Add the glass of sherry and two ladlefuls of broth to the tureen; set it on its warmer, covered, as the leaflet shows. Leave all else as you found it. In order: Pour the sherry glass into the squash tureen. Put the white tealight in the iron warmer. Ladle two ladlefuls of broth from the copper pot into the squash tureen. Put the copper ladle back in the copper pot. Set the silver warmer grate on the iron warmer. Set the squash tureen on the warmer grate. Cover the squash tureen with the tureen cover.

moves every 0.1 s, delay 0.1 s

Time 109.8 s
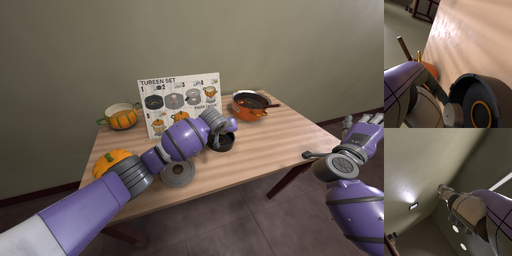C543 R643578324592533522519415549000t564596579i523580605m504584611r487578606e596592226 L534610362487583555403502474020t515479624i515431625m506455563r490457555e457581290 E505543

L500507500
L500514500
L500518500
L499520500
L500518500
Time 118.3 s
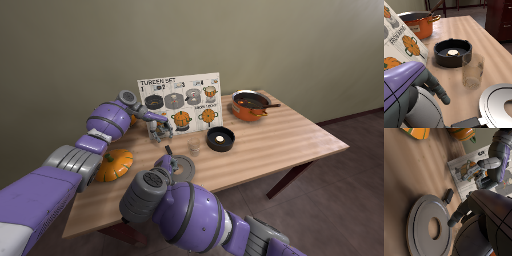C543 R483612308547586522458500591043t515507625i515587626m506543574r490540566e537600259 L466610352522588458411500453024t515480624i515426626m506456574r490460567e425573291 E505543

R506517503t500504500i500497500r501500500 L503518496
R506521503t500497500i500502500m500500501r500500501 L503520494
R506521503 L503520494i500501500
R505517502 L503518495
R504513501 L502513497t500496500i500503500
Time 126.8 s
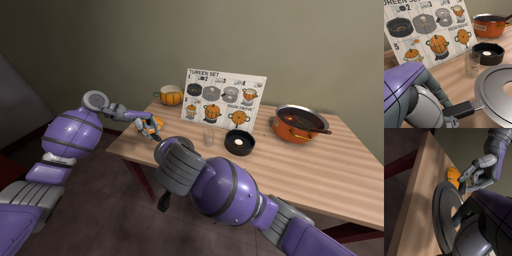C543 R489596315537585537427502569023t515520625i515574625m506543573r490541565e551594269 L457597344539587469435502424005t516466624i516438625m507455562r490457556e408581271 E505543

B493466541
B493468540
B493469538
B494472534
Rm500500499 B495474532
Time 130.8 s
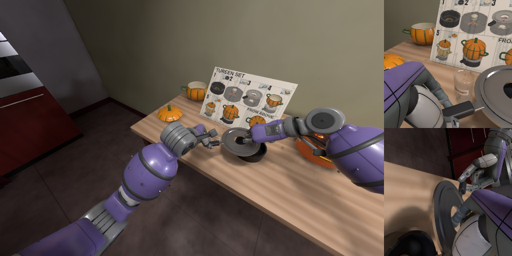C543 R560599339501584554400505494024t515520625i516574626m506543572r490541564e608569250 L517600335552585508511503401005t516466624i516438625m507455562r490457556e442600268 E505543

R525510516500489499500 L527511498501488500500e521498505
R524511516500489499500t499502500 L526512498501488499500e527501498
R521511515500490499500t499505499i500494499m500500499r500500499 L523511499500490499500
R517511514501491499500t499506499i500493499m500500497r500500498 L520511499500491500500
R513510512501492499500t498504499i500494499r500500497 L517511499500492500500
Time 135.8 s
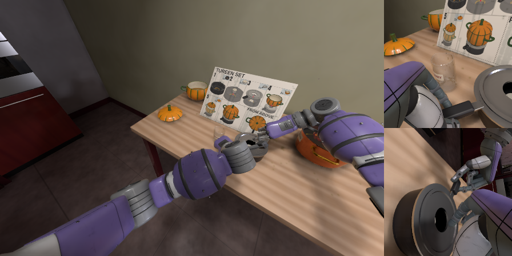C543 R578606352485584552406504467040t515509624i515585625m506543574r490541566e599566267 L538614335537591520542503409009t516469625i515435626m507455562r490457556e461592279 E505543

R498489504500515505500t500511500i500488500 L500487500t500508500i500493500m500501506r500501505
R498491505500516505500t500509500i500495500 L500483500501501500500t500506500i500495500r500503506
R498492505500516506500t500501500i500495500 L499481499502503502500i500499500m499500506r500502506
R498492505500517506500t500502500 L498480499504505503500m499500506r500501505
R498492505500516506500t501502500i501497500 L497484498506508504500
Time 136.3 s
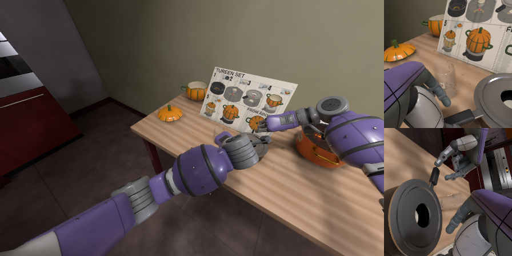C543 R577600355492583555400496491021t515522624i515572625m506543574r490541566e601568262 L537607335537591521540505408019t516477625i515429626m507456569r490460562e462590280 E505543

R498492505500516506500t501512498i501489498m500500498r500500498e506501490 L496487498508509505500t500499500m500501503r500500502
R499492506500517506500t500501500i500498500m500501500r500499500 L495489498509510506500
R499492506500516506500t500499500i500502500m500500501 L496490498508511506500m500500501e484494508
R498492506500516506500r500500501 L497492498508511506500e484494508
R499492506500517506500 L497493498509511506500e484495507
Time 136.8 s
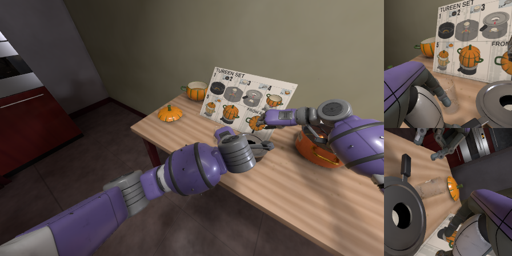C543 R576596358501583556405484525015t515525624i516568625m506543574r490540565e604570256 L535599334531591528520523405018t516476625i515430626m506457574r490460566e454587285 E505543

R499492506500517506500 L497494498509511506500
R499491506500516505500 L498494498508510505500
R500491506500516505500 L498496498507509505500
R500492506500516506500 L498498498506508504500
R500492506500516506500 L500498499505506503500
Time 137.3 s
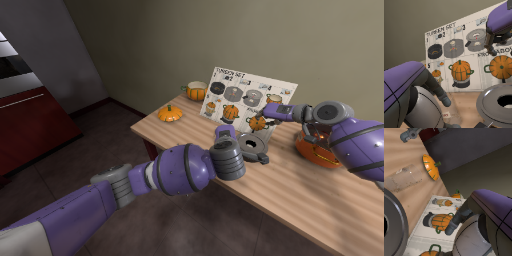C543 R576591361510584554419475554016t515525624i516569625m506543575r490540566e605570254 L534596333528589537499538408018t516476625i515430626m506457574r490460566e447585287 E505543

R500491507500517506500 L500499500503504502500
R500492507500515506500
R500493506500513505500
R500495504500510503500
R500497502500506502500
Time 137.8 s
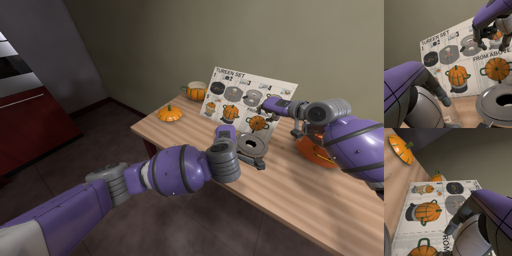C543 R577587365515585550439468572016t515525624i516569625m506543575r490540566e603572255 L534595333528588538494542409018t516476625i515430626m506457574r490460566e445585287 E505543

hold
hold
hold
hold
B500502499
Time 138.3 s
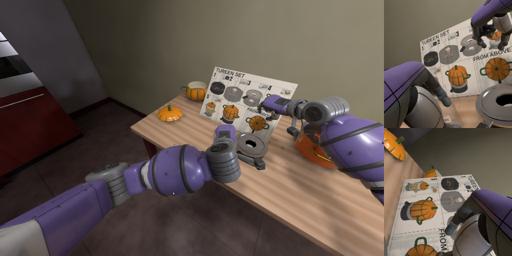C543 R577586365516585549443467575016t515525624i516569625m506543575r490540566e603573255 L534596333528588538494542409018t516476625i515430626m506457574r490460566e445585287 E505543

B501504498
L499500500 B502506498
R499500501 B502507497
B503509496
B503511495
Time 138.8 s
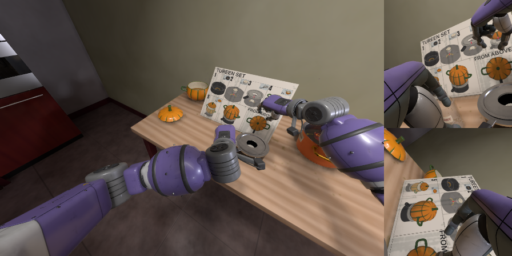C543 R577586365516585549443467575016t515525624i516569625m506543575r490540566e603573255 L534596333528588538494542409018t516476625i515430626m506457574r490460566e445585287 E505543

B503513494
B504515494
B505516493
B505518492
B505520491
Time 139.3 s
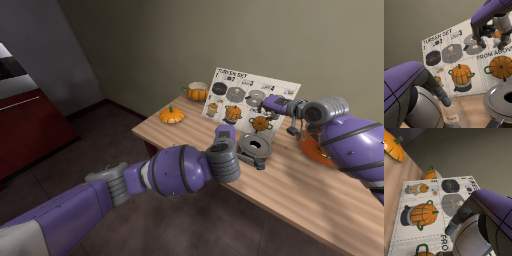C543 R577586365516585550443467575016t515525624i516569625m506543575r490540566e602573256 L533596333528588538494542409018t516476625i515430626m506457574r490460566e445585287 E505543

B506522491
B507523491
B507524490
B507525489
B508528488
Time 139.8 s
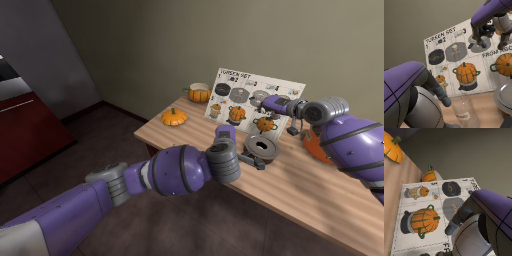C543 R577586365516585549443467575016t515525624i516569625m506543575r490540566e603573255 L534596333528588538494542409018t516476625i515430626m506457574r490460566e445585287 E505543

B508529487
B508530487
B509531486
B509532486
B510534485
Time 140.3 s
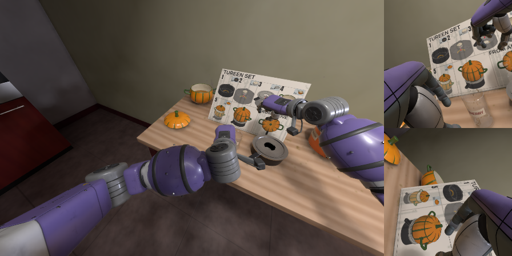C543 R577586365516585550443467575016t515525624i516569625m506543575r490540566e603573256 L534596333528588538494542409018t516476625i515430626m506457574r490460566e445585287 E505543

B510535485
B510536485
B510536485
B510536484
B511538483
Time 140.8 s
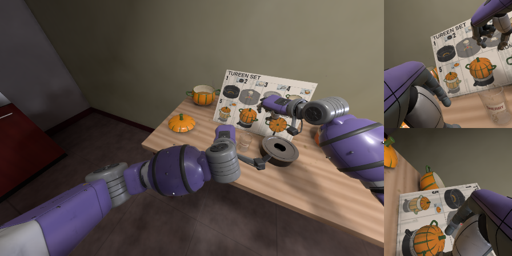C543 R577586365516585549443467575016t515525624i516569625m506543575r490540566e603573256 L534596333528588538494542409018t516476625i515430626m506457574r490460566e446585287 E505543

B511538483
B511539483
B511539483
B512540483
B511540483
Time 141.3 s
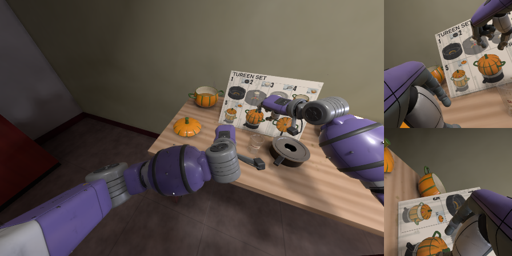C543 R577586365516585550443467575016t515525624i516569625m506543575r490540566e601573256 L534596333528588538494542409018t516476625i515430626m506457574r490460566e444585288 E505543

B512541483
B512541482
B512541482
B511541482
B511540483
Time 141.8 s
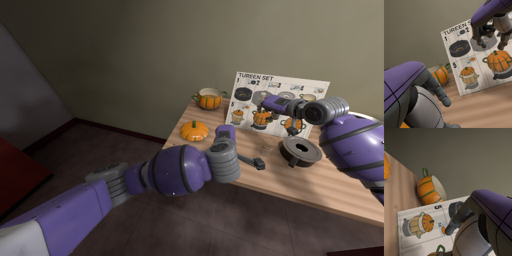C543 R577586365516585549443467575016t515525624i516569625m506543575r490540566e601573256 L533596333528588538494542409018t516476625i515430626m506457574r490460566e444585288 E505543

B511539483
R501500500 B512539483
B512539483
B511540483
B510538484
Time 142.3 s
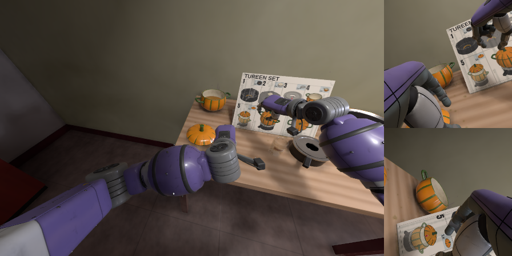C543 R577586365516585549443467575016t515525624i516569625m506543575r490540566e602573256 L533596333528588538494542409018t516476625i515430626m506457574r490460566e445585287 E505543

B511538484
B511536484
B510535484
B510535484
B509534486
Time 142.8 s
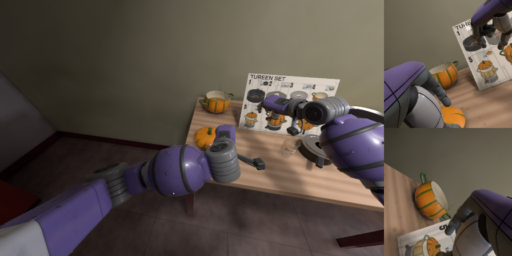C543 R577586365516585549443467575016t515525624i516569625m506543575r490540566e602573255 L533596333528588538494542409018t516476625i515430626m506457574r490460566e445585287 E505543

B509534486
B509532486
B509530487
B509529487
B508528488
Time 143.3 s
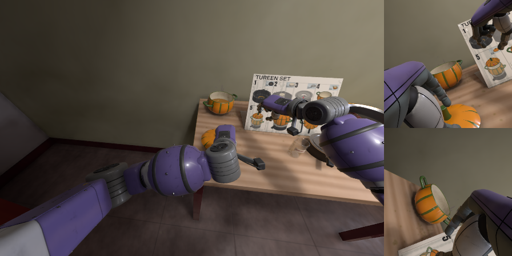C543 R577586365516585549443467575016t515525624i516569625m506543575r490540566e603573256 L534596333528588538494542409018t516476625i515430626m506457574r490460566e445585287 E505543

B507527489
B507526489
B507524489
B506521490
B505520492
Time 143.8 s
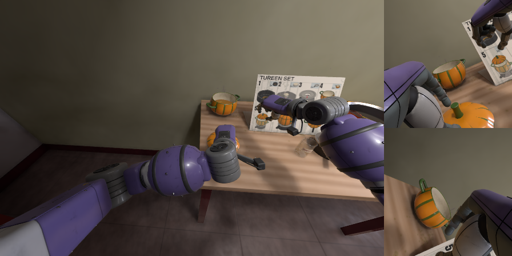C543 R577586365516585549443467575016t515525624i516569625m506543575r490540566e603573256 L534596333528588538494542409018t516476625i515430626m506457574r490460566e446585287 E505543

B505519492
B505517493
B505515493
B504514494
B503512495
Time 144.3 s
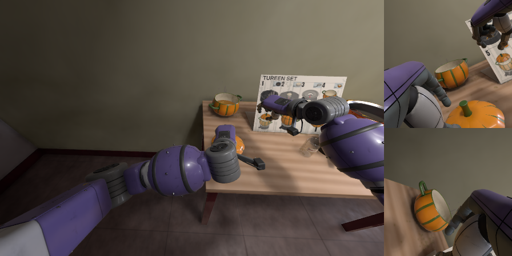C543 R577586365516585549443467575016t515525624i516569625m506543575r490540566e602573255 L534596333528588538494542409018t516476625i515430626m506457574r490460566e445585287 E505543

B502510496
B502508496
B502507497
B501505498
hold
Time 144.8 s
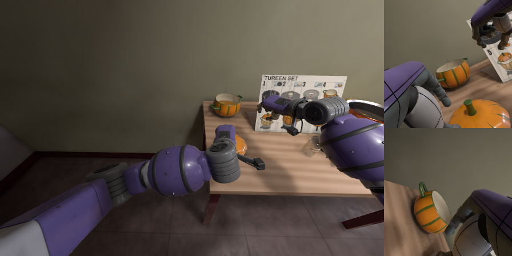C543 R577586365516585549443467575016t515525624i516569625m506543575r490540566e602573256 L534596333528588538494542409018t516476625i515430626m506457574r490460566e445585287 E505543

B501501499
B503502498
B506506497
B509510495
B512514492
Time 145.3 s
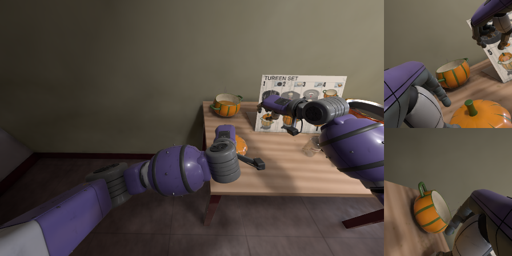C542 R576586365516585550443467575016t515525624i516569625m506543575r490540566e602573256 L533596333528588538494542409018t516476625i515430626m506457574r490460566e445585288 E505543

B516517489
B520520487
B522523486
B525526484
B527528483
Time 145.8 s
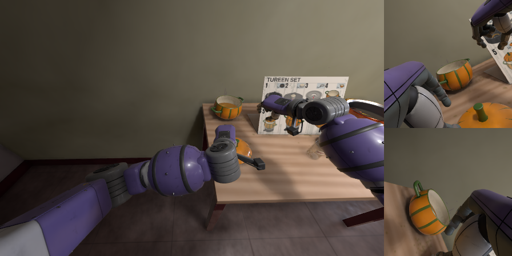C543 R577586365516585549443467575016t515525624i516569625m506543575r490540566e602573256 L533596333528588538494542409018t516476625i515430626m506457574r490460566e445585287 E505543

B530531481
B531533480
B533535479
B535536478
B536537477
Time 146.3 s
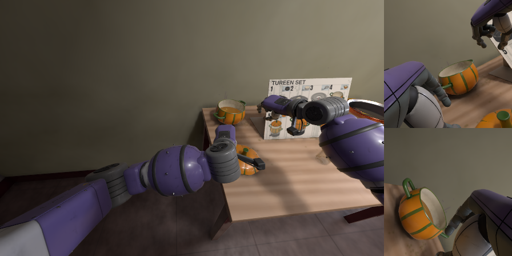C543 R577586365516585550443467575016t515525624i516569625m506543575r490540566e603573256 L534596333528588538494542409018t516476625i515430626m506457574r490460566e445585287 E505543

B536537477
B537537476
B537537476
B536537478
B535537478
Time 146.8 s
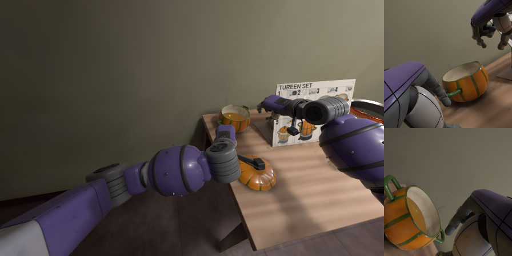C543 R577586365516585549443467575016t515525624i516569625m506543575r490540566e601573257 L534596333528588538494542409018t516476625i515430626m506457574r490460566e444585290 E505543

B534535478
B533534479
B531532480
B530531481
B527528483
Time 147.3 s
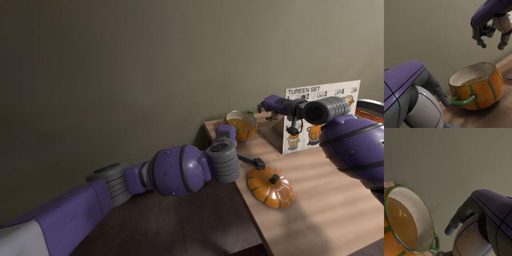C543 R577586365516585549443467575016t515525624i516569625m506543575r490540566e601573256 L534596333528588538494542409018t516476625i515430626m506457574r490460566e444585289 E505543

B524525485
B521522486
B518519488
B515516490
B512513492
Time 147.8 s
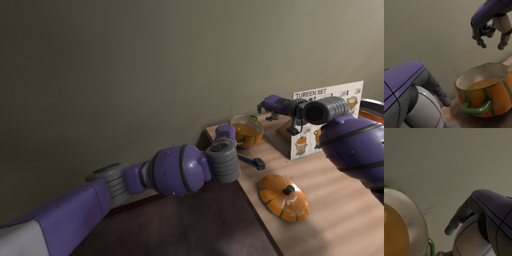C543 R577586365516585549443467575016t515525624i516569625m506543575r490540566e602573256 L534596333528588538494541409018t516476625i515430626m506457574r490460566e445585288 E505543

B509509495
B505505497
B502502499
hold
hold
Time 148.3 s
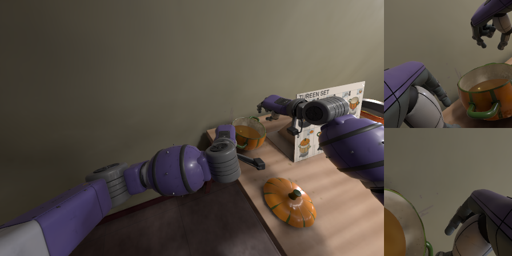C543 R577586365516585549443467575016t515525624i516569625m506543575r490540566e603573256 L534596333528588538494542409018t516476625i515430626m506457574r490460566e445585287 E505543

hold
Li500501500
R500500501499502501500 L500500500501501501500
R500500503498505503500 L500500500502501502500
R500501507497510505500 L501501500503502503500t499499500
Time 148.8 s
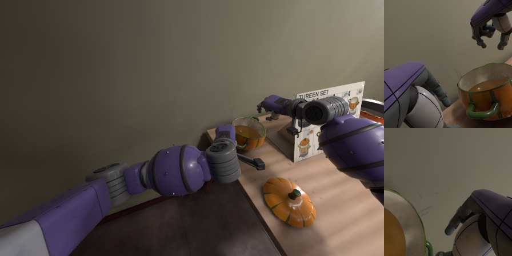C543 R577586365516586549444467576016t515525624i516569625m506543575r490540566e602573256 L534596333528588539493542410018t516476625i515430626m506457574r490460566e445585287 E505543

R501501509495514508500 L502501499504503504500
R501502511494518510500 L502501499506505505500
R502503513494521511500 L502501499507506506500
R503503515493522512500 L503502499507506506500
R504504515493523512500 L505502499507506506500
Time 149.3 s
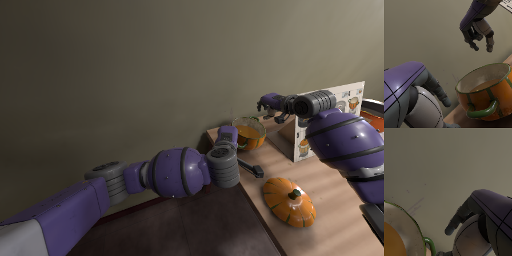C543 R577587370514592536473468591016t515525624i516569625m506543575r490540566e595575263 L534596333523586545483549415017t515475625i515430626m506457574r490460566e444584288 E505543

R505504515493523512500 L506502498507506506500
R505505515494522512500 L506502498507506507500
R506506515494523512500 L507502498507506507500
R507507515493523511500 L508502498507506506500
R508507516493522511500 L510502497507507506500e503494505
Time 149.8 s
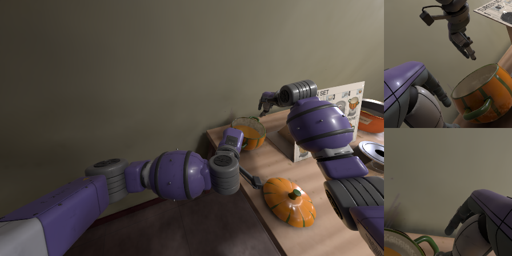C543 R580591378501598518525482595016t515525624i516569625m506543575r490540566e581572278 L538597332518582555466557426017t515475625i515430626m506457574r490460566e445582290 E505543

R508507516494521511500 L510502497507506506500
R508507514495519510500 L509502497506505505500
R507506512495516508500 L507502498504504504500
R505505508497511505500 L505501499503503503500
R502503504499506503500 L504501499502502501500
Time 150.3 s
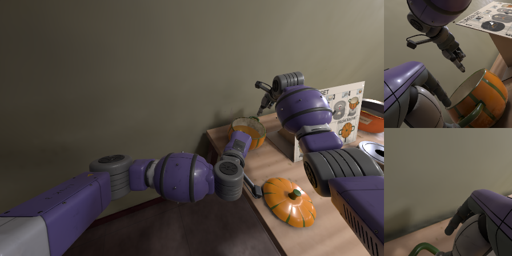C543 R583594385488599509556499583016t515525624i516569625m506543575r490540566e573564286 L542598331516577562454561435017t515475625i515430626m506457574r490460566e447580291 E505543

R501501502499503501500
R501499501500501500500
R500500500
hold
Rt500501500i500499500 Lt500499500i499502500
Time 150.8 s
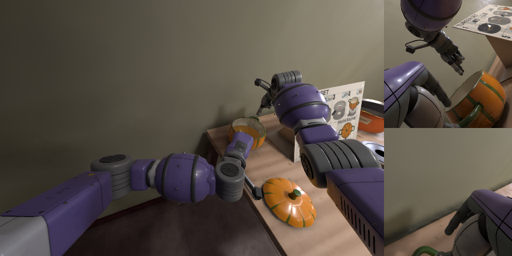C543 R584595386486599509561502579016t515525624i516569625m506543575r490540566e572561288 L543598331516576563452562437017t515475625i515430626m506457574r490460566e447580291 E505543

R500502500t500503500i500498500m500500499 L500501501t500494499i500506499m500500499r500500499
R500505501t501509498i501492498m500500497r500500498 L501504503t500499500i500502500m500500501r500500501
R499510501t500501500i499500500m500501500r500500501 L502508506m500500501r500500501
R498513501t500506499i500495499m500500499r500500499 L502510509
R498517501t499496501i499504501m500500501r500500501 L502513512
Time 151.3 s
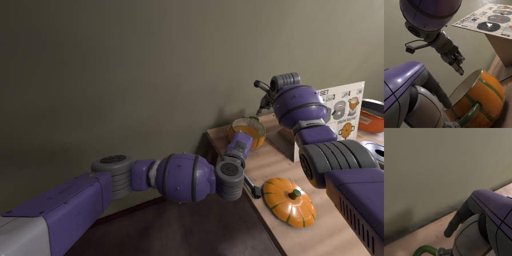C543 R583597386486599509561501579009t516530623i516564624m507543573r490540565e571562288 L543600333516576563452562437013t515473624i515433626m506457574r490460566e448580291 E505543

R497520502 L503515513
R497519502 L503514512e504499501
R498515501t500502501i500499501 L503512510t500497500i500504500
R499511501t500504500i500497500 L502508508t500495500i500506500
R499507501t500505500i500495500 L501505504t500495500i500506500
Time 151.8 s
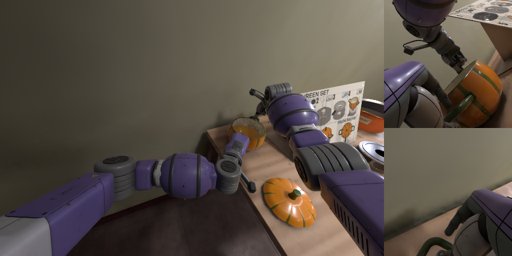C543 R582607387486599509561502579012t515528625i515567626m507543574r490540566e569564288 L545607339516576563452562437012t515472624i515434626m506457574r490460566e449581290 E505543

Rt500505500i500495500 Lt500495500i500507500
Rt500504500i500495500 Lt500495500i500507500
Rt500504500i500495500 L500500500t500495500i501507500
Rt500504500i501495500 Lt500495500i501507499
Rt500504500i501495500 Lt500495500i501505499
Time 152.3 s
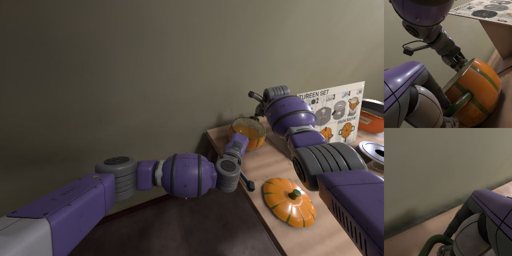C543 R582608387486599509561501579003t515534624i515560626m507543574r490540566e569564288 L545608340516576563452562437000t515465625i516444626m506457575r490460566e449581290 E505543

Rt500499500i501495500 Lt500495499i501507498r500500499
Ri500495500 Lt502486495i503517494m500500497r500500498
Rt500503499i500498499 Lt503477490i505525488r500500497
Rt501514496i501490496m500500499r500500499 Lt503476489i505527487m500500497r500500497
Rt502524492i503483492m500500497r500500497 Lt502476489i504525488m500500497r500500497
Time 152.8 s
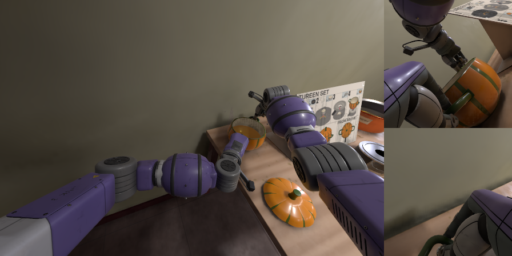C543 R582608387486599509561501579000t515534625i516554625m507543574r490540566e569564288 L545608340516576563452562437000t516462624i517448625m506457572r490460564e449581290 E505543

Rt503529488i504478489 Lm500500497r500500497
Rt503527488m500500497r500500497 Lm500500497r500500497
R501496500m500500497r500500497 L500497499i504524488m500500497r500499497
R501492500t503525489m500500497 L500493499
R501486501m500500497r500500497 L500487499m500500497r500499497
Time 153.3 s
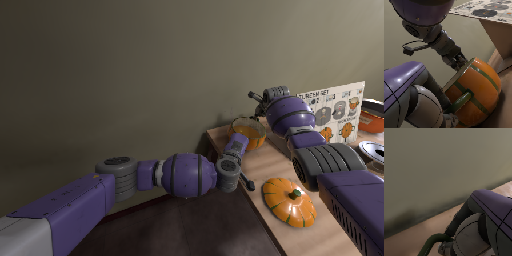C543 R582609387486599508561502579000t516538624i517553625m507544569r490540562e569564288 L545608340516576562452561437000t516462624i517448626m506456568r490460559e449581290 E505543

R500480501 L500482499
R500477501t502525489m500500497r500501497 L500479499m500500497r500499498
R501479500 L499480499
R500483501 L499485499e499492506
R500487501m500501498r500501499 L499488498m500499499r500499500
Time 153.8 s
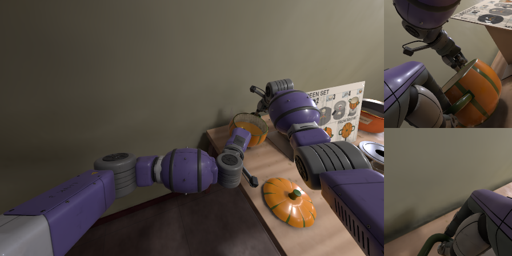C543 R582602387486599508561502579000t516538624i518553625m507544565r490541557e570563288 L545601340516576562452561437000t515463624i517448625m506456564r490458556e449579292 E505543

hold
hold
hold
hold
R499493500 L497495499500501500500
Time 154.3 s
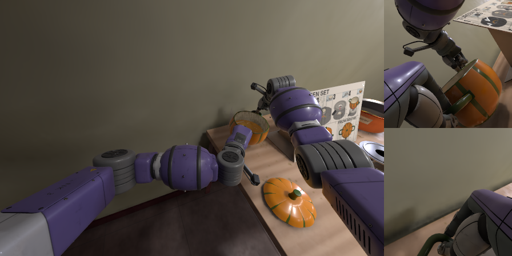C543 R582600387486599508561502579000t516538624i518553625m507545563r490542556e570562288 L545599340516576563452561437000t515463624i517448625m506455563r490457556e449577293 E505543

R497491500501501500500 L494493499
R494488499501502500500 L489490500501502500500
R491485499500503500500 L484487501501504500500
R487481498500505500500 L479483502500505500500
R483478496501506500500 L473481503500506500500e465484504
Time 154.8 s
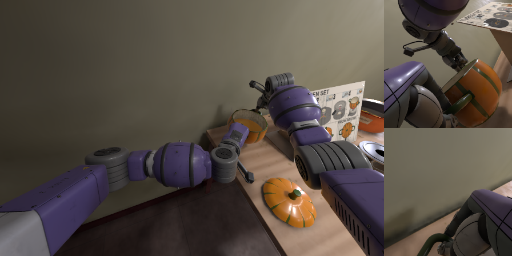C543 R578596386486599508564502577000t516538624i518553625m507545563r490542556e568562289 L540595341519576562449561440000t515463624i517448625m506455563r490457556e440574294 E505543

R481478494501507500500 L469480503500507500500e460481503
R478477494500507500500 L465478504500508500500e455479500
R476478493500508500500 L463479503500508500500t503475489i504522489e454478496
R475476491501508500500 L462479503500508499500e453475492
R475478489500508500500 L462480502500509500500e455475489
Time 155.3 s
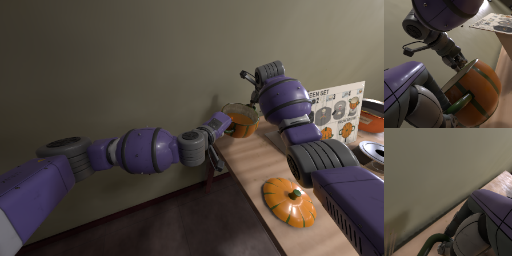C543 R568587383488599510573502568000t516538624i518553625m507545563r490542556e565563289 L525586343526576559442561446000t515463624i517448625m506455563r490457556e422566294 E505543

R475479489500508500500 L462480502500509500500e457474486
R476481490500508500500 L465483501500508500500e462475485
R478481490501507500500 L468483501500507500500e467476484
R482484491500505500500 L474487500500505500500e474480486
R486487493500504500500 L479489500500504499500e481484488
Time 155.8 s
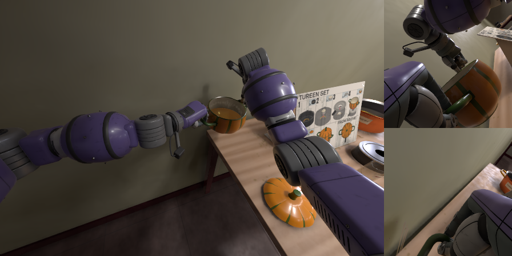C543 R555578377489599513583502556000t516538624i518553625m507545563r490542556e557563291 L505577344535576555435561456000t516462624i517448625m506455563r490457556e399552285 E505543

R491490495500503500500 L486493499500503500500e487489492
R494492497 L490494500500502500500e492492495
R498494499500501500500 Le497495498
R500495500501501500500
L499498499
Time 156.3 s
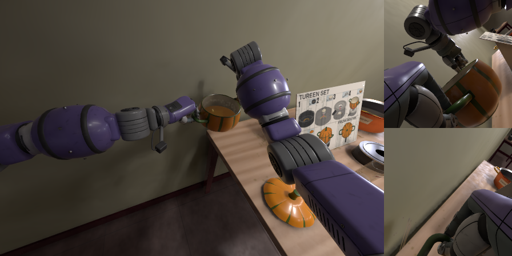C543 R551575375490599512585502553000t516538624i518553625m507545563r490542556e555562292 L500574344537576553433562458000t516462624i517448625m506455563r490457556e395548283 E505543

hold
hold
hold
Lt504476489 B498498500
B494494499
